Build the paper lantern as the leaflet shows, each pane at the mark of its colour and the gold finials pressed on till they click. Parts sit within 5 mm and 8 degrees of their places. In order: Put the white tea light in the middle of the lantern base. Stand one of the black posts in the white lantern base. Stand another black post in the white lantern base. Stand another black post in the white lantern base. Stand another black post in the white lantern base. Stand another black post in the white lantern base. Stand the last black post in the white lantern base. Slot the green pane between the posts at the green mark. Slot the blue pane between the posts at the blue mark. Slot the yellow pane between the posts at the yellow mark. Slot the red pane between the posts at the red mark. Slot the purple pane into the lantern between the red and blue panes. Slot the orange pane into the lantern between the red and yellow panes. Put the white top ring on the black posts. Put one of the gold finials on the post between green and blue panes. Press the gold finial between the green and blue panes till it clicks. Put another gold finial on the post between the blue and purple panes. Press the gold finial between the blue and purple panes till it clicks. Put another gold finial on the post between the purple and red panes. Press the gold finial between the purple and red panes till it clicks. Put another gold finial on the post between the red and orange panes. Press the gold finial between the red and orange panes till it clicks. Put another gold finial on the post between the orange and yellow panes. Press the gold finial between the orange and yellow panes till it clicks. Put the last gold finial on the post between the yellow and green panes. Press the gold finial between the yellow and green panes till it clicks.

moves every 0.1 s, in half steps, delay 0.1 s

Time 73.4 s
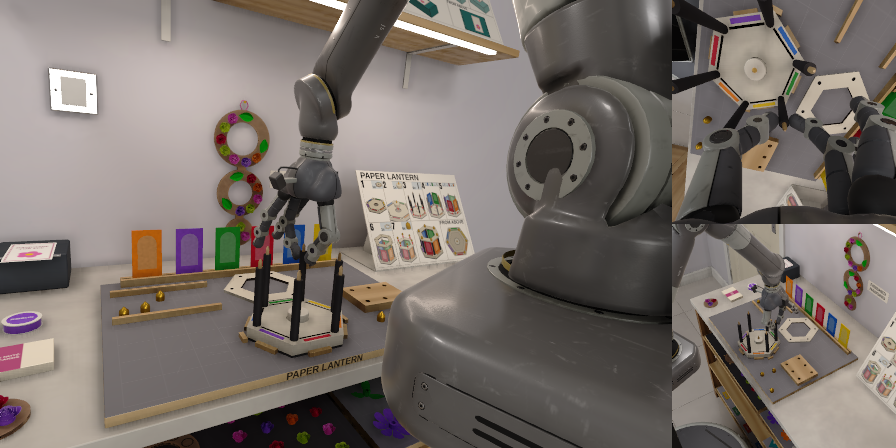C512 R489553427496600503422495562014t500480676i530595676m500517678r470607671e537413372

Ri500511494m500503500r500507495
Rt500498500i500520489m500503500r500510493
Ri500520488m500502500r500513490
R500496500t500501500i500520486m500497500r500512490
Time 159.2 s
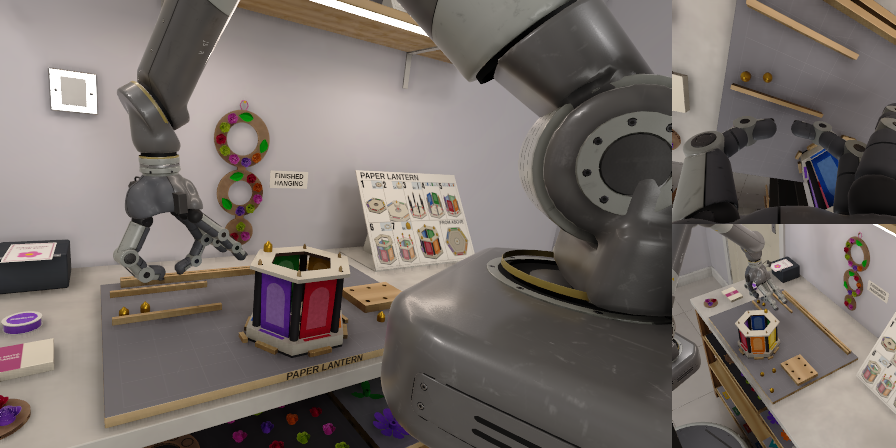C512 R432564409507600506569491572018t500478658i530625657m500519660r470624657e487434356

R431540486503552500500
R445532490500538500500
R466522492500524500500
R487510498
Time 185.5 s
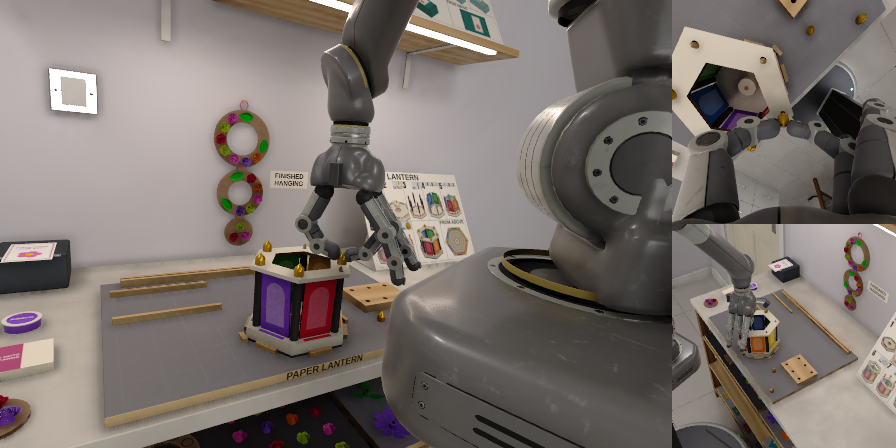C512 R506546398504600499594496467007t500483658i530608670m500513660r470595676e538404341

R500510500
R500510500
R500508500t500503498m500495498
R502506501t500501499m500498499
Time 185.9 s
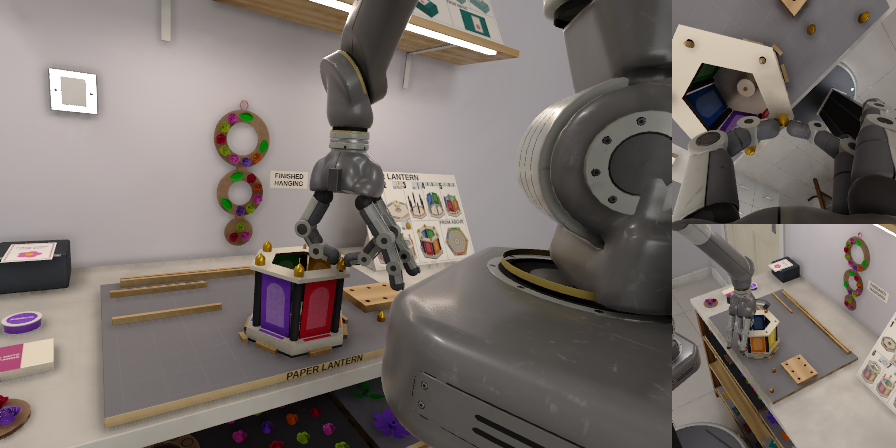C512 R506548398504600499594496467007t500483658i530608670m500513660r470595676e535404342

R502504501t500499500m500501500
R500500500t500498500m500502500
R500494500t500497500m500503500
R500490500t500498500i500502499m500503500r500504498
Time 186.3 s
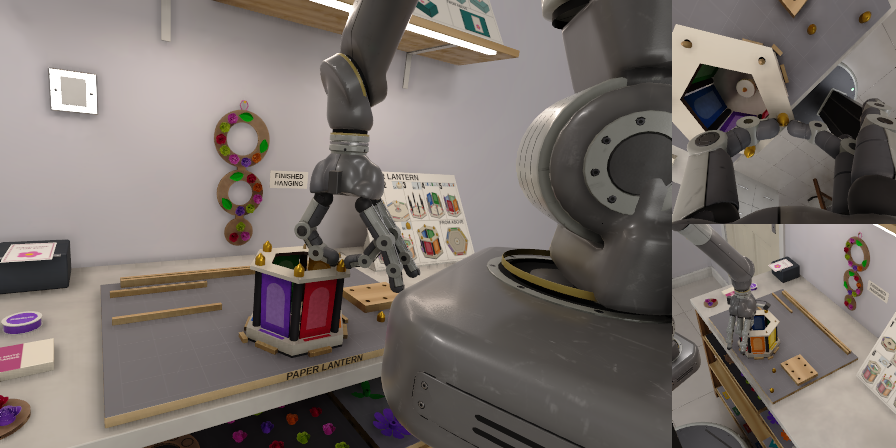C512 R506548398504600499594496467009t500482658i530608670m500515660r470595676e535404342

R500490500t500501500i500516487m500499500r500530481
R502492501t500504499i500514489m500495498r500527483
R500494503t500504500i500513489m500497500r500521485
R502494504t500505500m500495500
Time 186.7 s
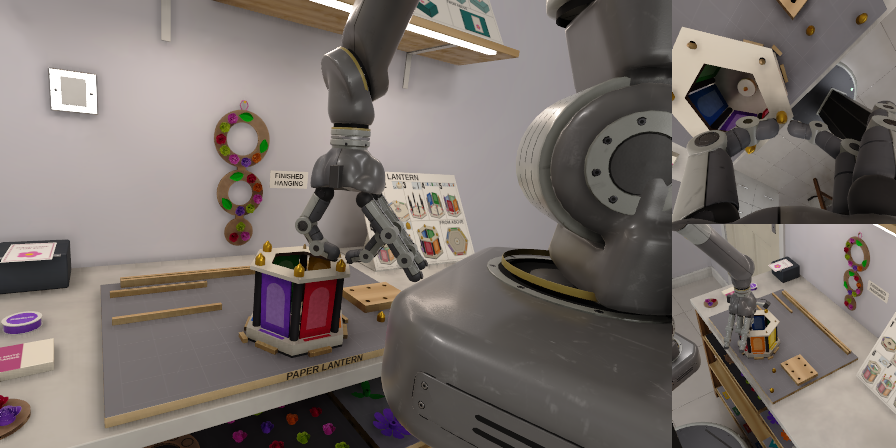C512 R507546399504600499594496467007t500483657i530619662m500513659r470620661e537404342

R502494504m500496501
Rt500504500m500495500
R500498500t500504500m500496500
Rt500504500
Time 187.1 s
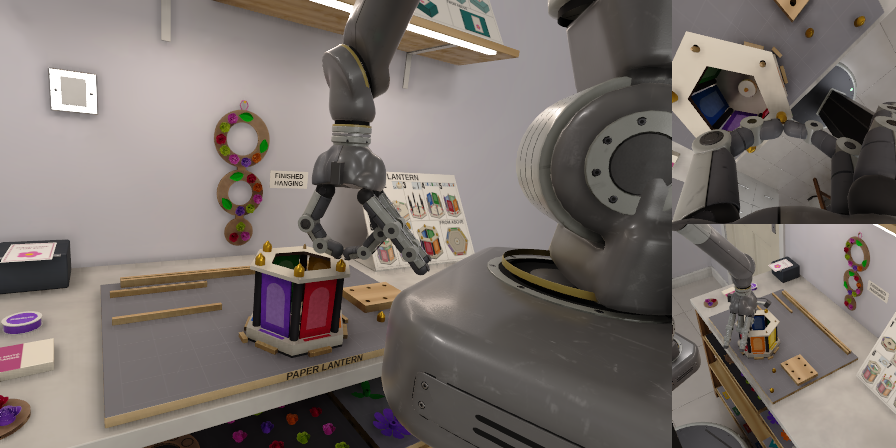C512 R507545399504600499594496467000t500487658i530621660m500509660r470624657e538404341

Rt500500499m500499500
Rt500501499i500501499m500496498r500496503
R500506500i500499501r500494505
R500510500t500502499i500498502r500493506
R500510500i500498501r500493506
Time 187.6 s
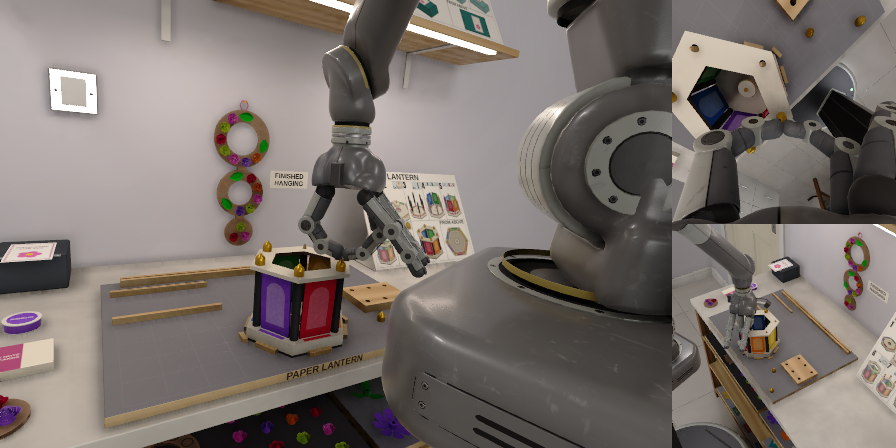C512 R507546399504600499594496467000t500488657i530619662m500508660r470620661e537404342

R501512498i500498501r500493505
R502516497t500502500m500495498r500497502
R502518497i500497502
R502522497i500498502
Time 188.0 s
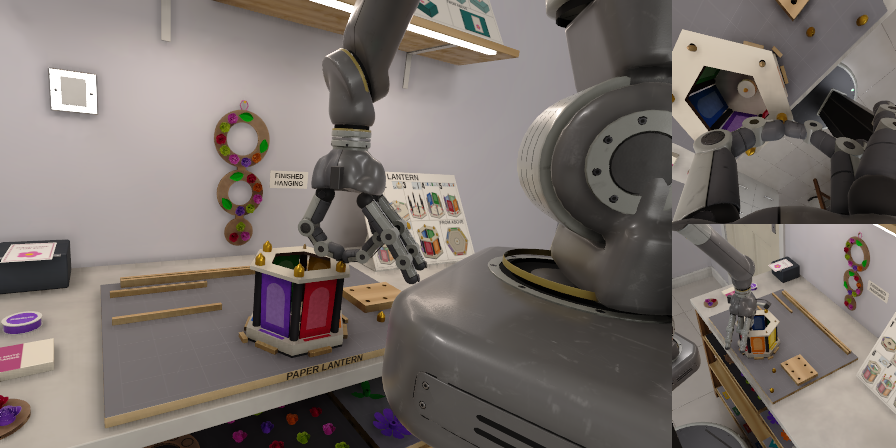C512 R507547399504600499594496467000t500490654i530617663m500508659r470614666e536404342

R504524495r500501499
R505526496
R504530495i500500499
R499500502i500501499
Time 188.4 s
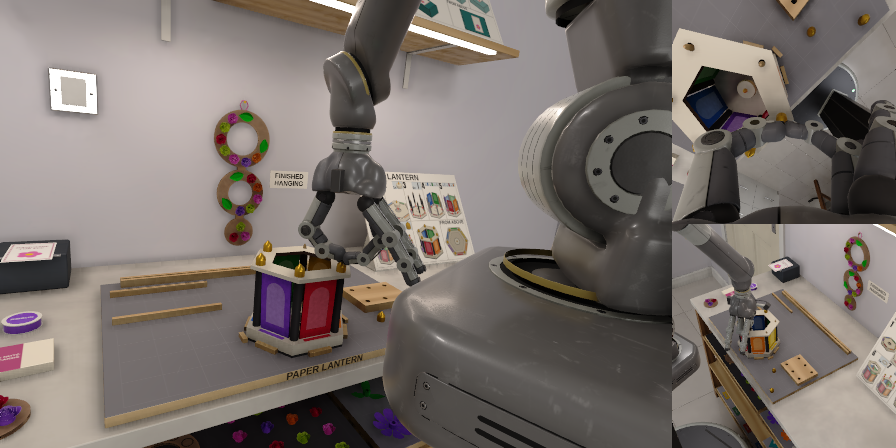C512 R507548399503600500594497467000t500491652i530615665m500509658r470614665e535404342

Ri500500499
Rm500494498
Rt500501501i500499501m500493497
Ri500498502r500498501
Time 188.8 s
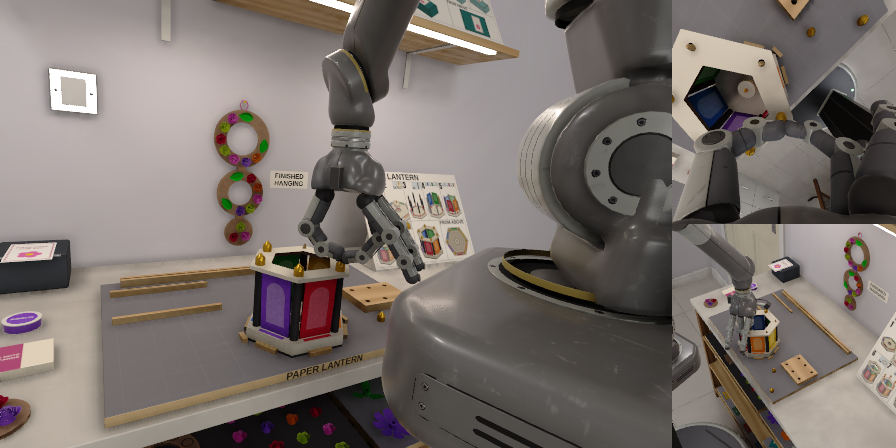C512 R507547399504600499594496467000t500490655i530615664m500508660r470615665e536404342

Rt500502501i500497502m500492496r500497502
Rt500503500i500496503m500491495r500497502
R501506498t500499502i500492505m500497499r500493505
R501500498t500497502i500496503m500499499r500496503
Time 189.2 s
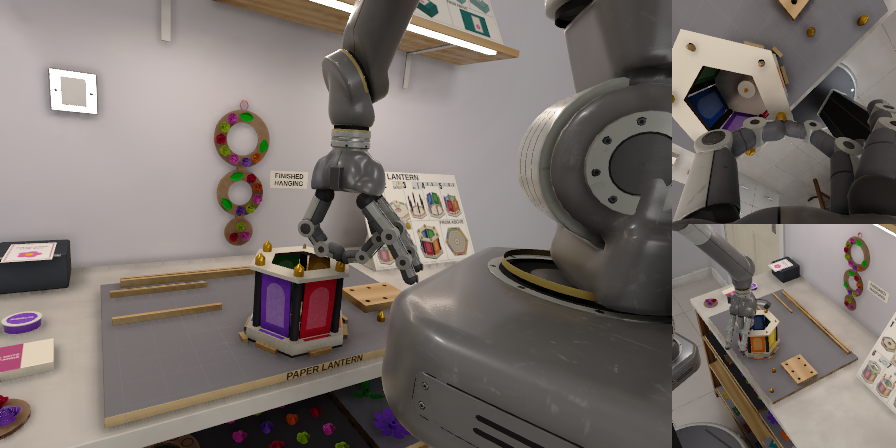C512 R507547399504600499594496467000t500490655i530612667m500508660r470612667e536404342

R503494500t500492503i500505497m500505500r500505497
R506478502t500489502i500515489m500511500r500514490
R509456504t500490501i500514489m500512500r500515489
R522460511500498500500i500510492m500508501
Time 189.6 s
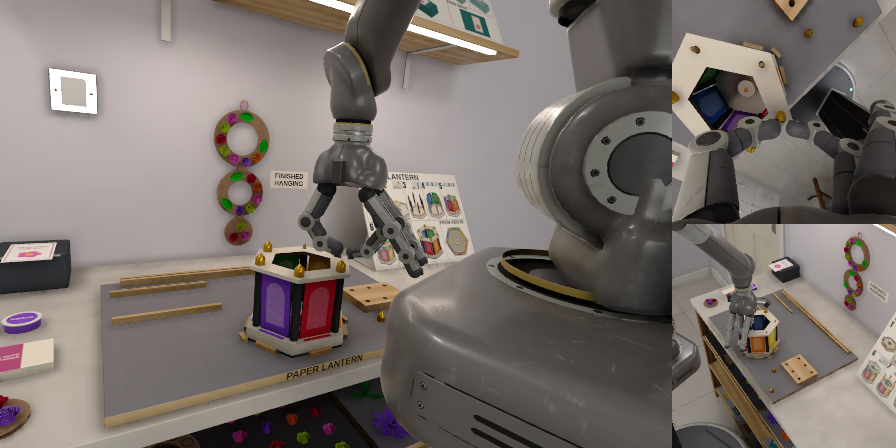C512 R508543399504600499594496467009t500482657i530618663m500515660r470618663e539404341

R539482518498496499500r500504496
R556506528498494499500m500501500
R573522536500492500500r500502498
R580538536501492498500t500500501m500499500r500505496
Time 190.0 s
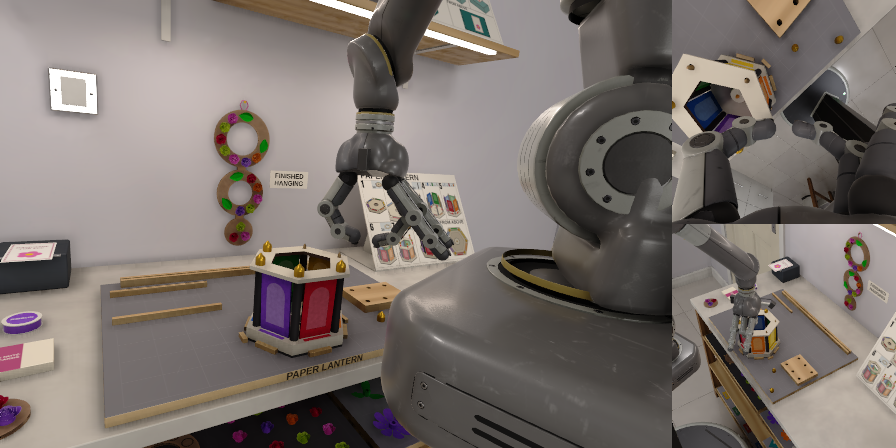C512 R518541404504600499596496471019t500478657i530625657m500520660r470621660e545403340

R574552534501492498500
R567560534501492498500r500503497
R565564533501494498500
R566566531501494498500
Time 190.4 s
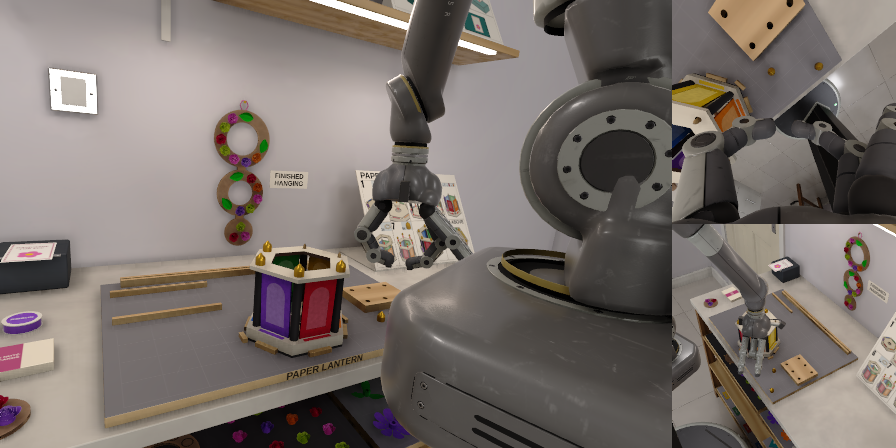C512 R534552412504600499597495477018t500478658i530625657m500519660r470625657e535405349

R564568532501492498500
R562566530500494500500
R560562529502494501500
R550550524
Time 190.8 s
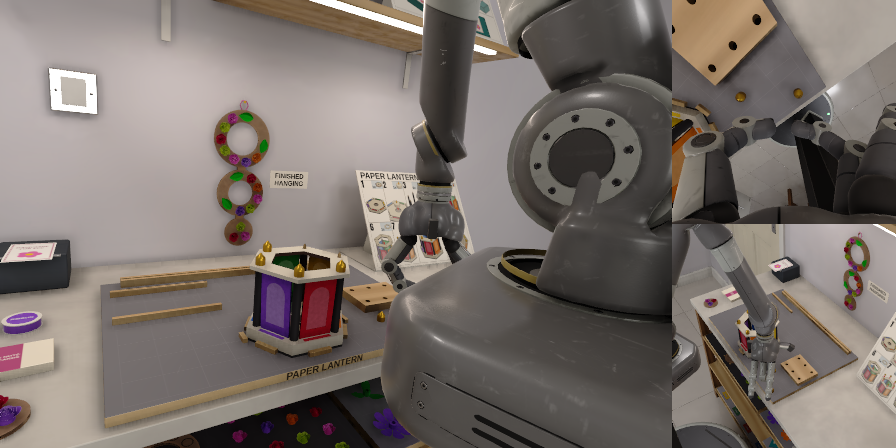C512 R548567419505600498598495482018t500478658i530625657m500519660r470625657e529413368

R535534516503498500500
R517518507
R506506502
hold
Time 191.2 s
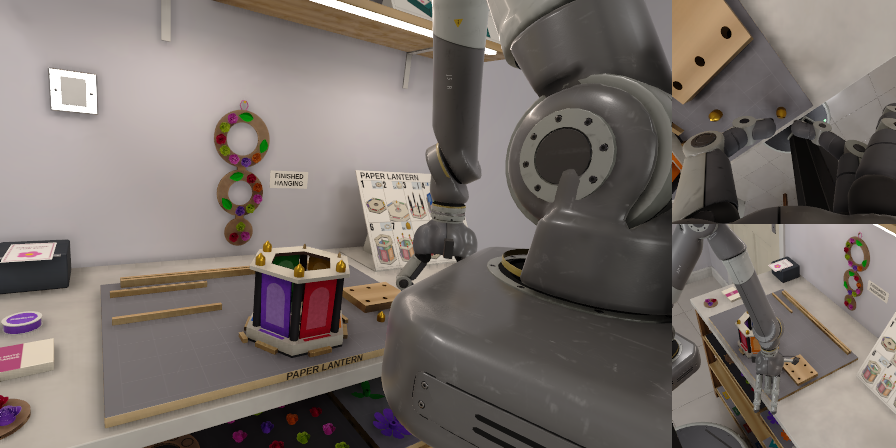C512 R555574422505600499599495484018t500478658i530625657m500519660r470625656e532418380

hold
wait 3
R497518500
R497536500t500504500m500495500
R500534500t500505500
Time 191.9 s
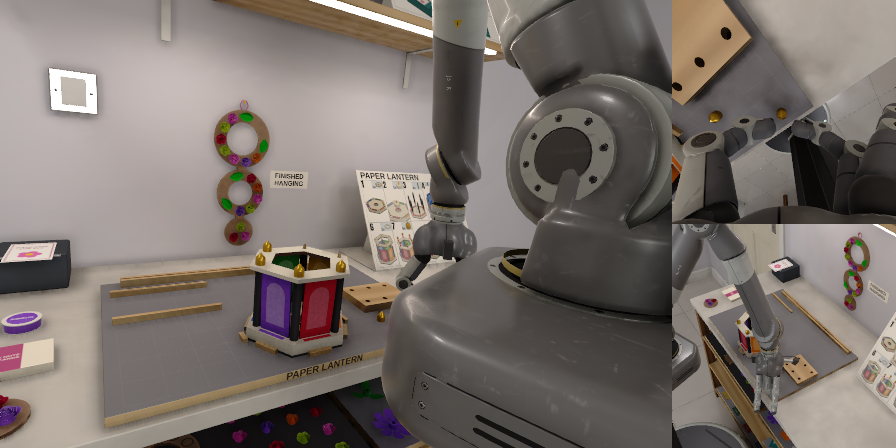C512 R555576422505600500599495484018t500478658i530625657m500519660r470625656e532419381

R500522500500500500500
R500510500t500501499i500499501m500497498r500498501
Rt500499500i500500499m500499500r500500501
R500500500t500500499i500499501m500497499r500499501
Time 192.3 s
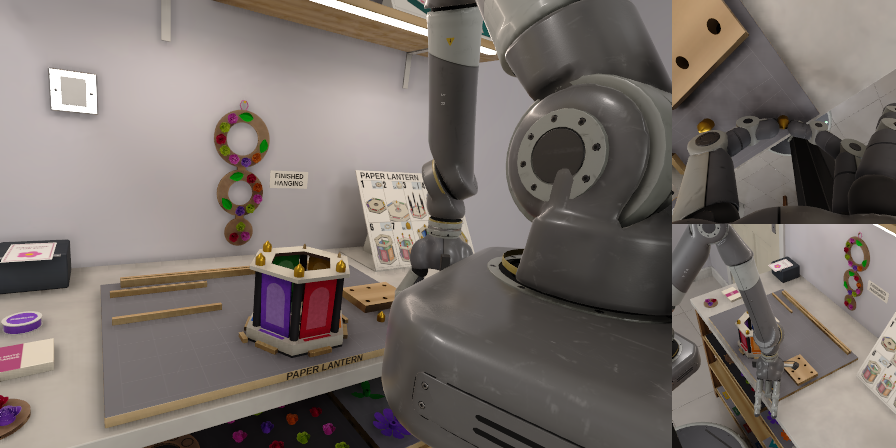C512 R555581422505600500599495484010t500482658i530625657m500515660r470624657e533422386

Rt500502499i500496503m500495498r500496504
Ri500495504r500493506
Rt500503499i500494505r500492506
Ri500492506m500495498r500492506
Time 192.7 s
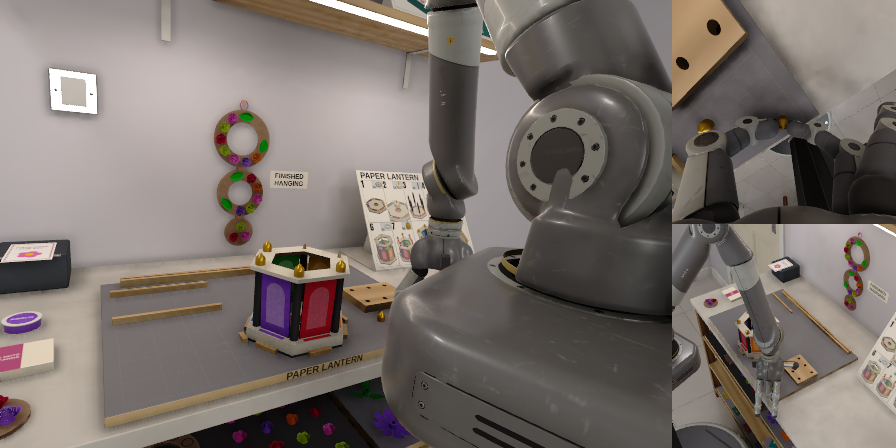C512 R555581422505600500599495484009t500481657i530620661m500514660r470621660e533422386

Rt500504499i500492506r500492506
Ri500492506r500492505
Ri500492505m500494497r500492505
Ri500494504r500492505
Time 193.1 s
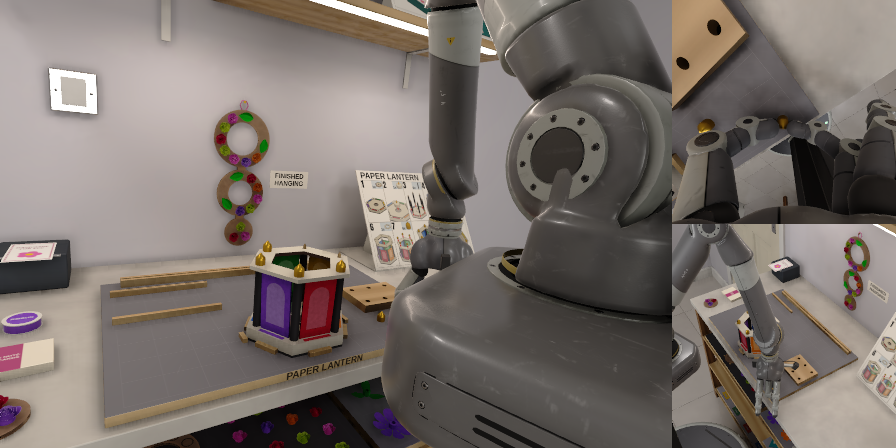C512 R555581422505600500599495484009t500482658i530611668m500514660r470611668e533422386

R500494500i500498501r500492505
R497482500i500497502r500492505
R486462505r500493504
R471444509
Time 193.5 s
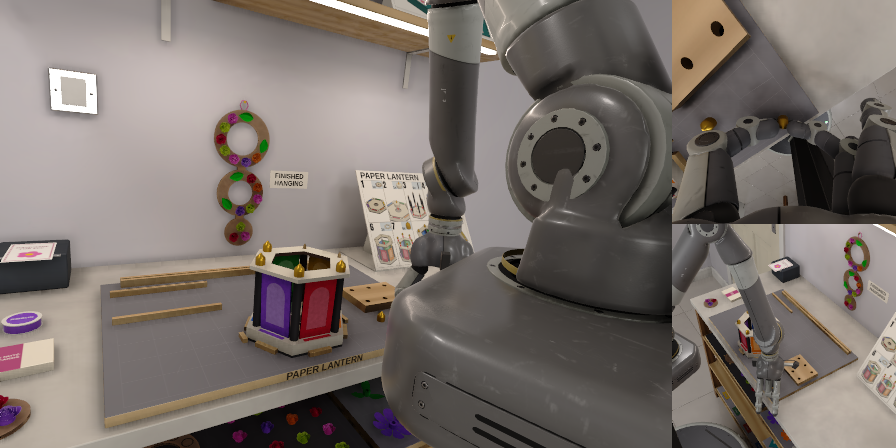C512 R554579422505600500599495484008t500482658i530606671m500514660r470601674e532421384

R453432510
R439430510
R431432506
R428432500
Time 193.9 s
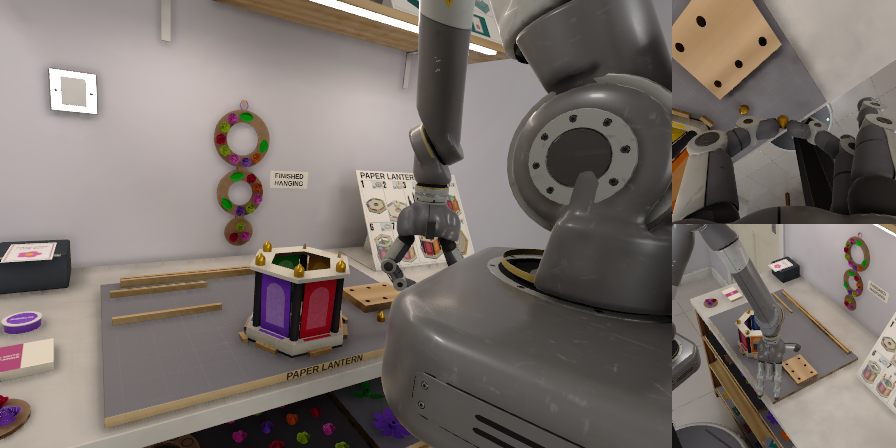C512 R545565424505600500599495484008t500482658i530603673m500514660r470597676e527414370

R429432493
R429434488
R427440484497498500500e521480451
R426452483e519484464
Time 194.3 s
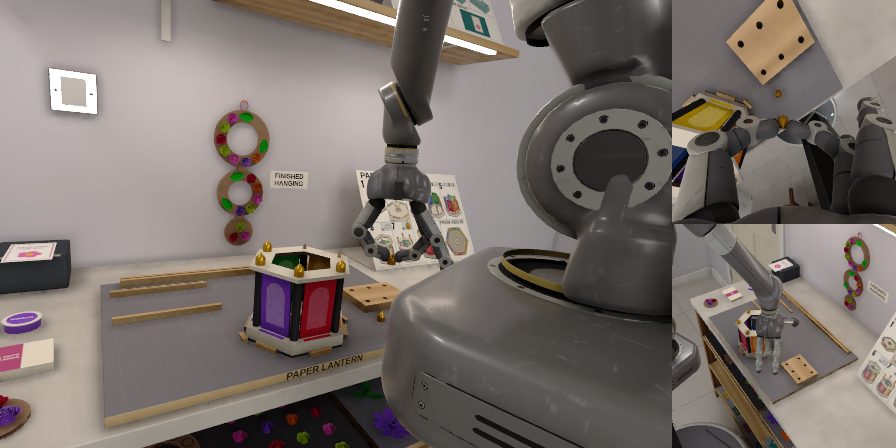C512 R529550423505600500599495484008t500482658i530603673m500514660r470597676e528409355

R421476482
R420498481
R435508487
R460510493
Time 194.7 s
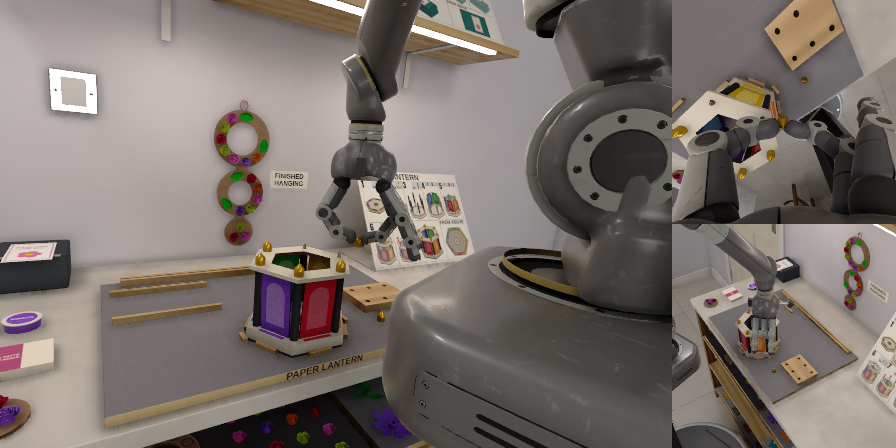C512 R512544419505600499599495485008t500482658i530603673m500514660r470597676e527407350

R482506497
hold
R500500500
hold
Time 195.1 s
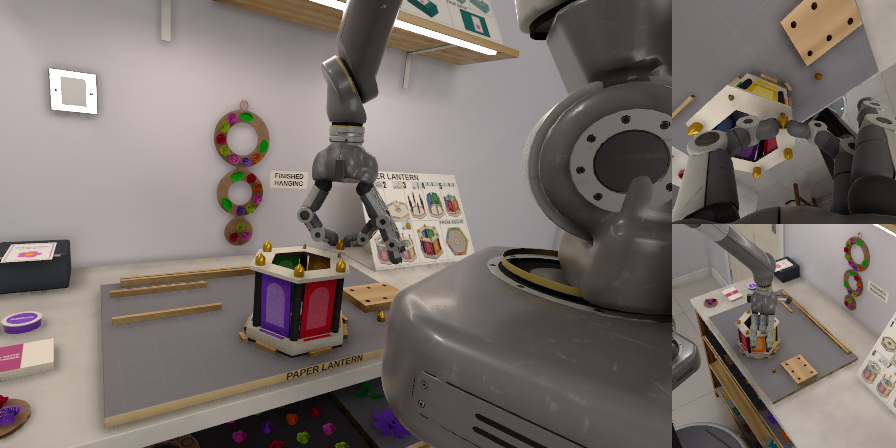C512 R506545418505600499599495485008t500482658i530603673m500514660r470597676e524408350

hold
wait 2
R500502500
R500504500
R500506500
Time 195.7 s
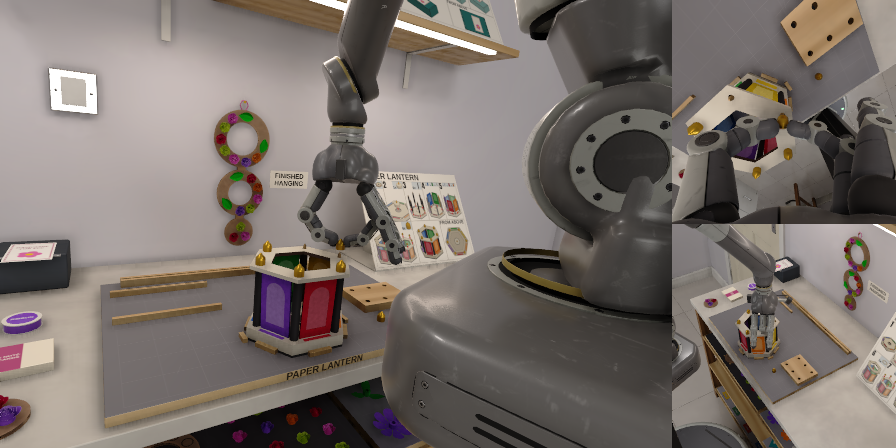C512 R506545418505600499599495485008t500482658i530603673m500514660r470597676e524408350

R499508502
R499510502
R500510500
R501508498t500502499m500497499
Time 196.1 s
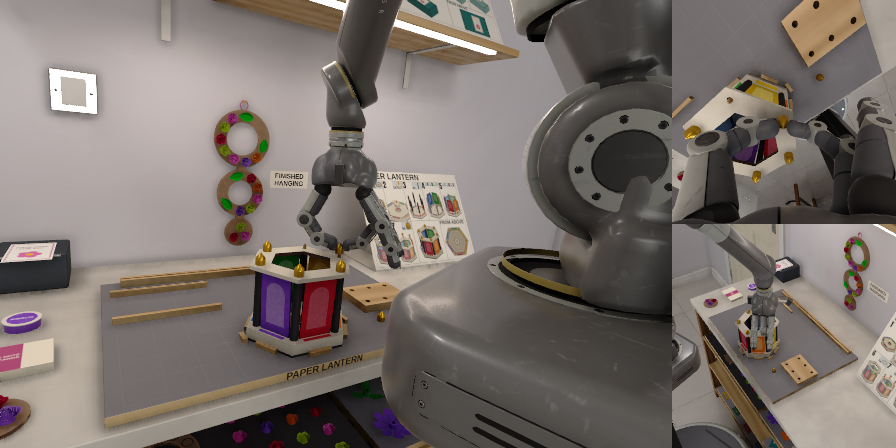C512 R506547418505600499599495485008t500482658i530603673m500514660r470597676e523409351

R500504500t500500501m500499500
Rt500498500m500502500
R500498500t500497500m500503500
R500494500
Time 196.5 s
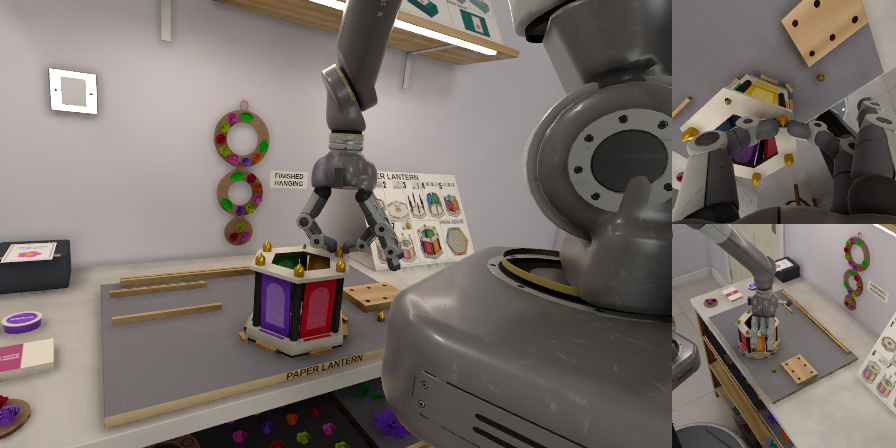C512 R506548418505600499599495485010t500481658i530603673m500514660r470597676e522409351

R500490500t500499500i500509494m500502500r500511494
R500490500t500503499i500521484m500498499r500527481
R500492500t500505498i500515489m500494498r500521486
R500492500t500506500i500513489m500495500r500517487
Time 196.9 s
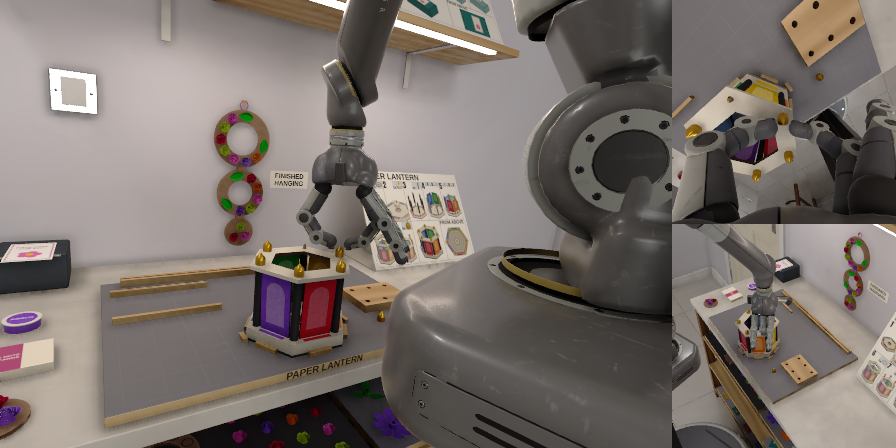C512 R506546418505600499599495485011t500481658i530616664m500516660r470613666e523409351

R502494501m500496500
R502496501t500503501m500496501
Rt500504500m500496500
Rt500504500m500496500
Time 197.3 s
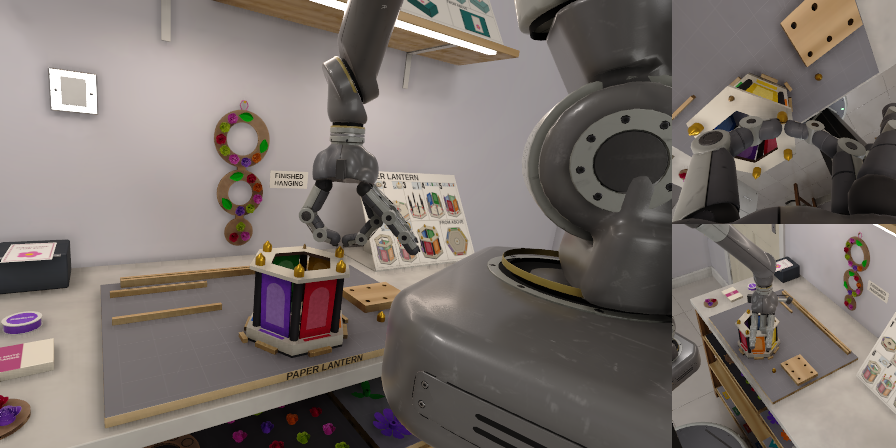C512 R506545418505600499599495485001t500486658i530624657m500510660r470624657e524408350

Rt500505500
Rt500500499
R500502500t500501498i500496503m500496498r500495504
R501506498t500501498i500495504r500493506
R501510498t500502499i500495504r500492506
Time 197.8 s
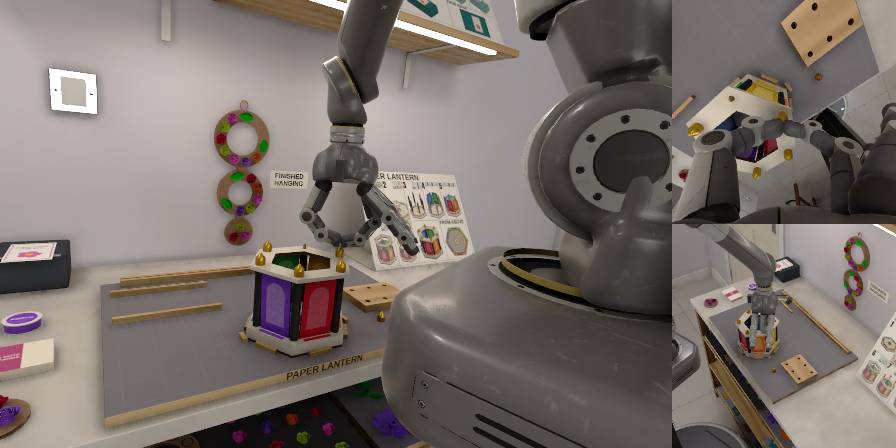C512 R506545418505600499599495485000t500488658i530622658m500508660r470622659e524408350

R501512498i500496504r500493506
R501514498t500503499i500497503m500495498
R500518497i500496503r500498502
R500522497i500496503r500501499
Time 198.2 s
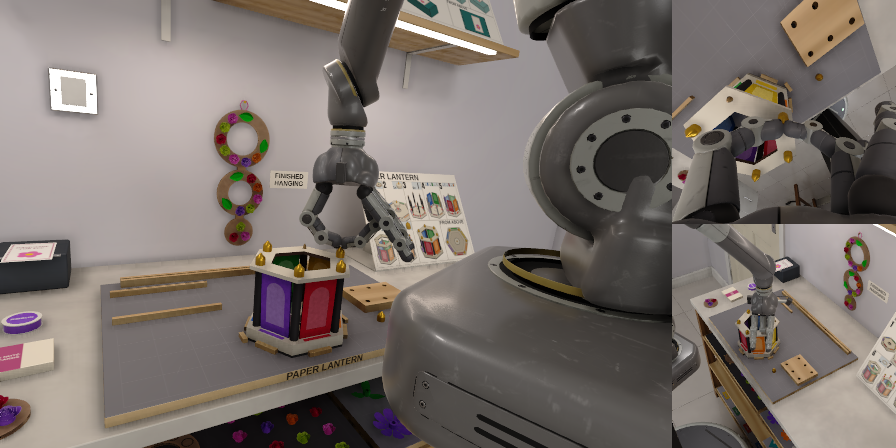C512 R506546418504600499599496485000t500488657i530618662m500508659r470615665e524409351

R502524497r500502498
R504528495
R502530494r500500499
R499500502
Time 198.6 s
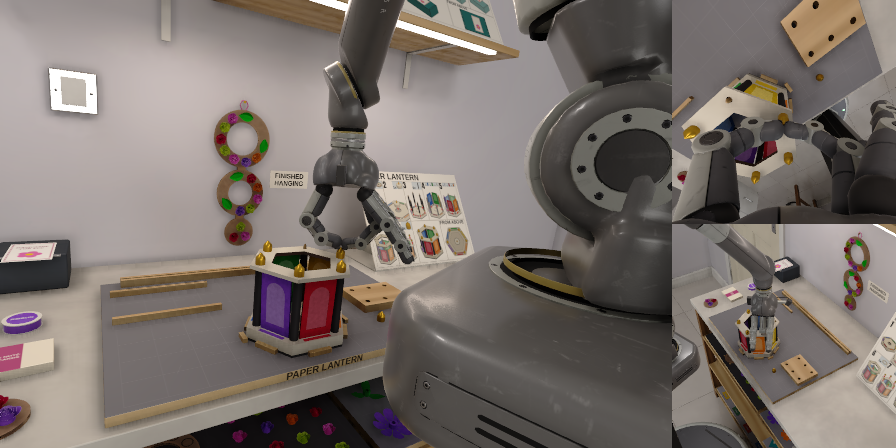C512 R506547418504600500599496484000t500488655i530615665m500509657r470616664e523409351

hold
R499506502500500500500i500501500
hold
Rr500500501
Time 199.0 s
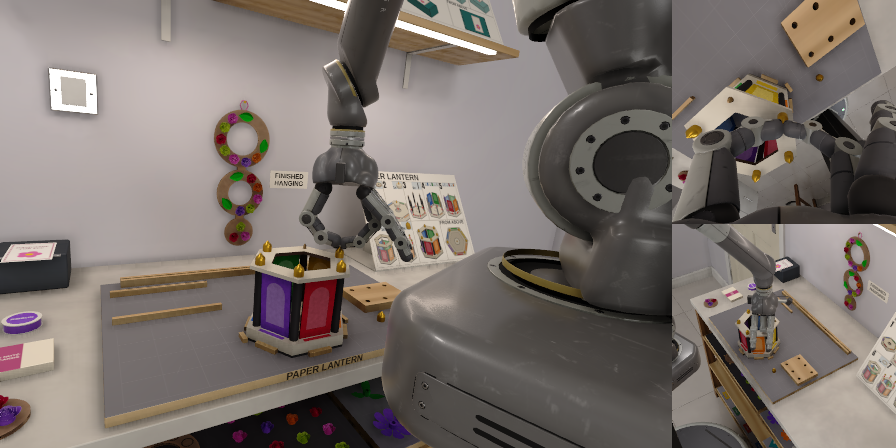C512 R506546418504600500599496485000t500488657i530616664m500508659r470615664e524409351

Ri500503497
R501500498t500501500i500502499m500497500
R501490498t500500499i500501500m500499500r500499500
R506474502t500494500i500503497m500508500r500503497
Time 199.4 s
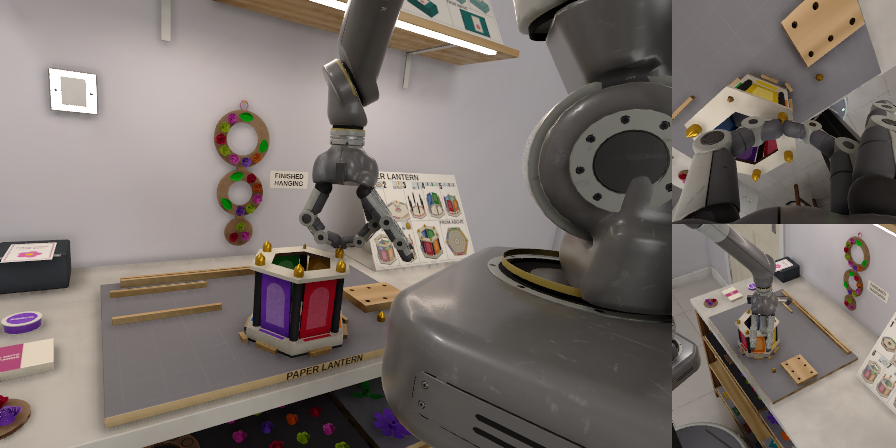C512 R506546418504600499599496485000t500488657i530616664m500507660r470615665e524409350

R514456505t500491501i500505496m500512500r500507495
R529462514t500492501r500508494
R547490527498500499500i500505496r500505496
R554528535i500505495r500502498
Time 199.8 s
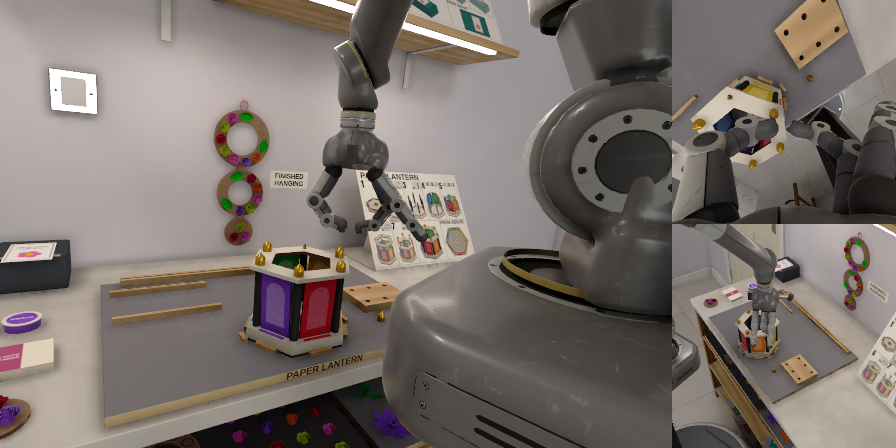C512 R511539420504600500599496485015t500480658i530620661m500518660r470622659e530406348

R552558531i500504496r500504496
R547578520i500504496
R541590508
R536596499r500505496
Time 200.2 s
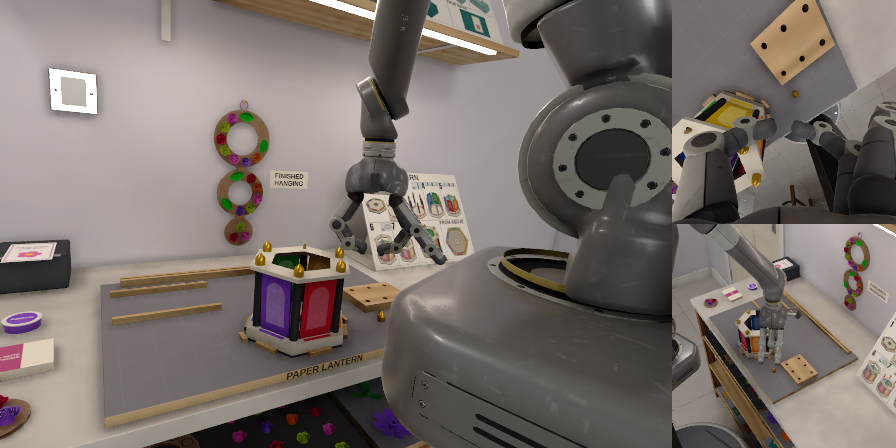C512 R522553426505600498599495485017t500479658i530620661m500519660r470622660e524411358

R532594494
R527578490r500503497
R519554491
R510530493
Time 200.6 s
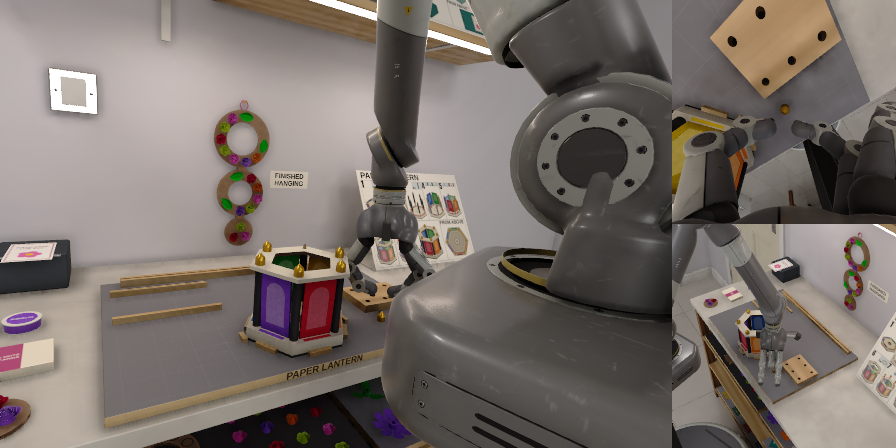C512 R529571425505600498599495485018t500478658i530620661m500519660r470625656e518419372

R502512497
R500502500
hold
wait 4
R500518500
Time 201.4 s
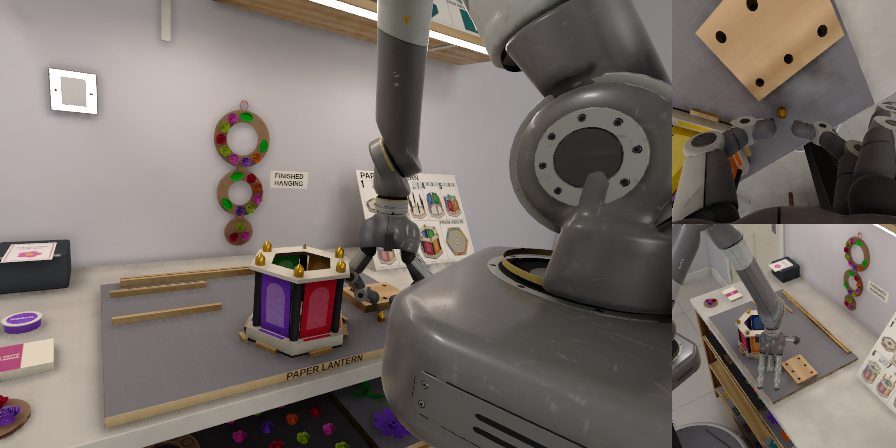C512 R530574424505600499599495485018t500478658i530620661m500519660r470625656e518420375

R500536503t500504500m500496500
R500536503t500505500m500495500
R500522500t500501500i500504496m500499500r500499501
R501510498t500502499i500502498m500497499r500496503
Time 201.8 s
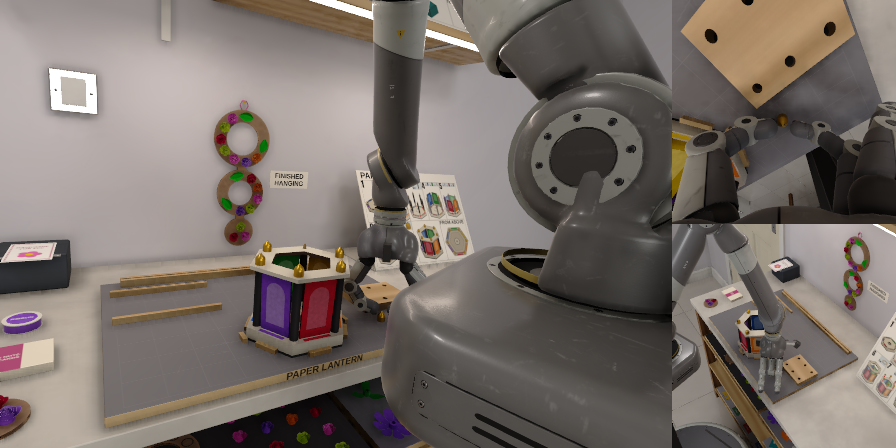C512 R530580425505600498599495485012t500481658i530620661m500517660r470625656e517424380

Rt500502500i500504496m500499500r500500501
Rt500500499i500504496m500498499r500500501
Rt500502499i500501499m500496498r500495504
Ri500496503m500495498r500493506
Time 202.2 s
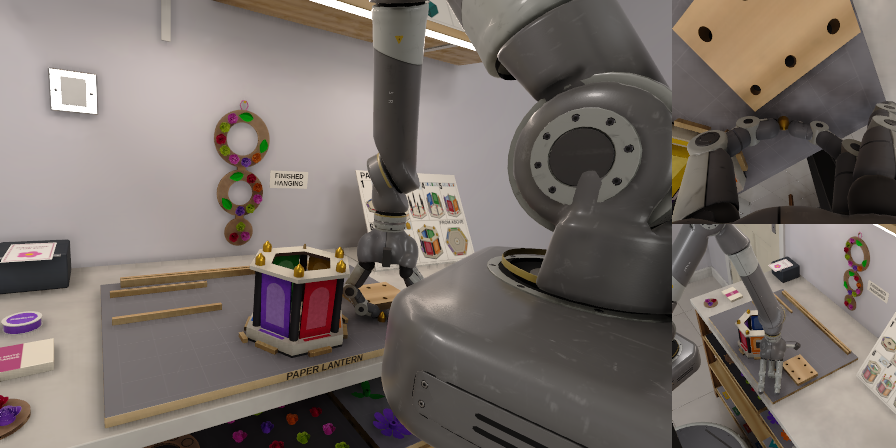C512 R530581425505600499599495485010t500482658i530619662m500516660r470624657e517425381

Ri500496503r500491508
Ri500497502
Rt500503499i500499501m500496499r500497502
Rm500497499
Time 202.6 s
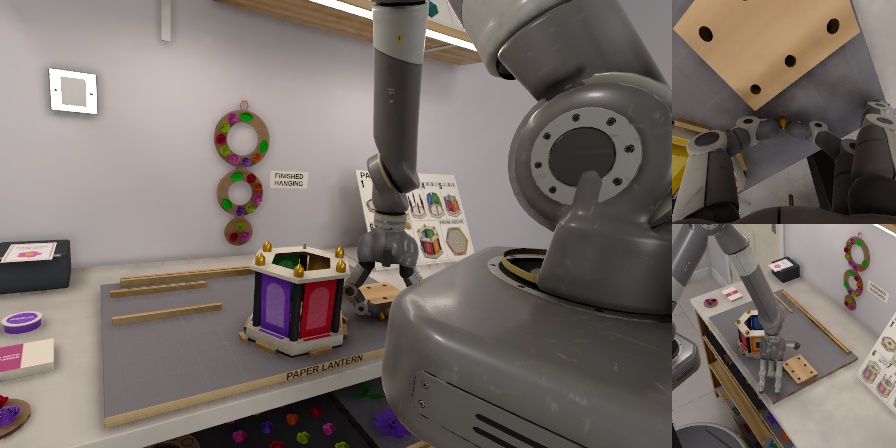C512 R530581424505600499599495485009t500482657i530611668m500514659r470614666e517424380

Rr500497502
R500500500
R500494500
R497484500i500501499m500496499r500498501
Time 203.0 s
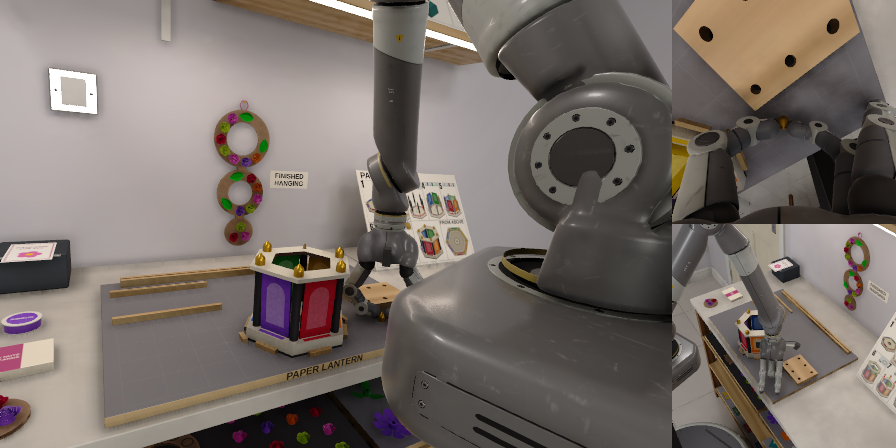C512 R530581424505600499599495485008t500482657i530612668m500514659r470611668e517424380

R490460507
R478436516500498500500t500503499m500495499r500497502
R461422523500496500500i500500499m500495498r500495503
R448416527500494500500t500504498i500500499r500494504
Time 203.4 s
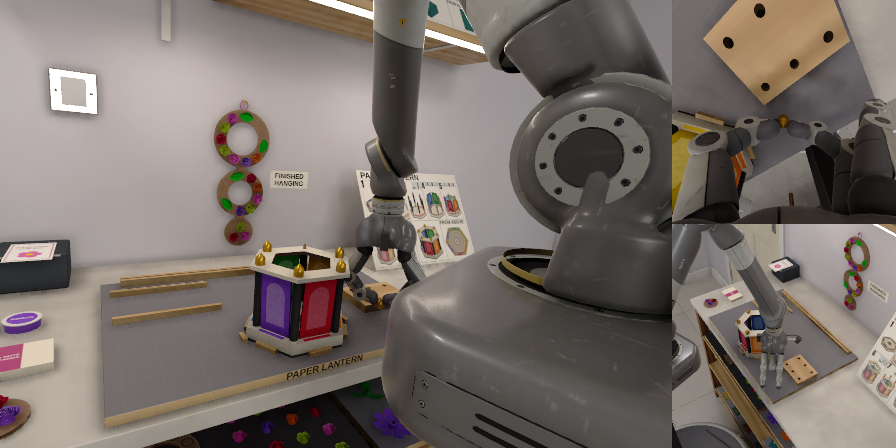C512 R527572426504600499599495485008t500483658i530609670m500514660r470609669e517420374

R440414525500492500500
R435416522500492500500i500503498m500494498r500496502
R428422514498490499500
R422432505498488499500
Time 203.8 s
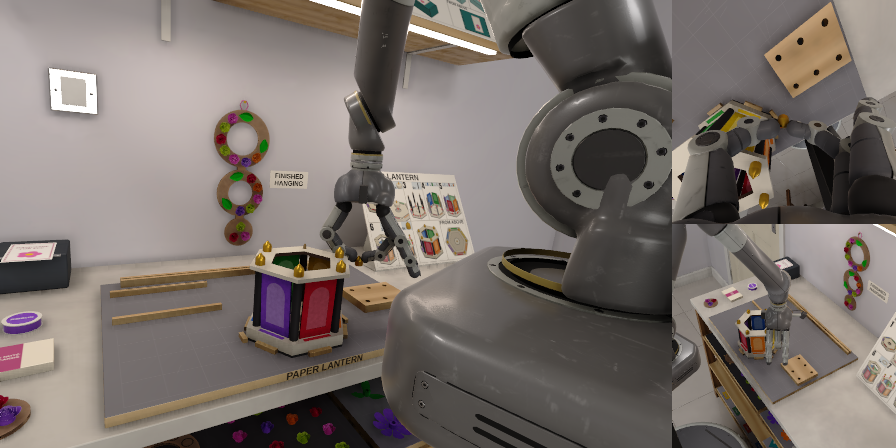C512 R514553431504600500599496490007t500483658i530604673m500514660r470603673e517415362

R413460491500488500500i500503498r500497501e495494476
R411488480500490500500
R429504478500492500500r500496502
R454508481500494500500r500496502
